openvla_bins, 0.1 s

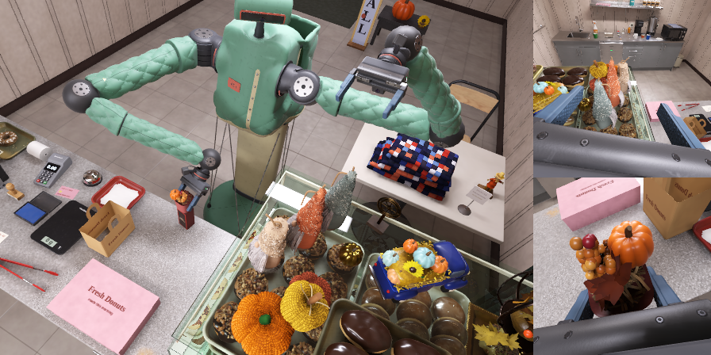R -335 103 1375, -53 84 11, -77 -54 33, 65. L 226 -174 803, -57 78 -28, -79 -42 44, 110. Camera 1313, 12 -64 -76

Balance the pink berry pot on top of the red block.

128 130 131 128 128 128 136 128 128 128 128 128 128 255
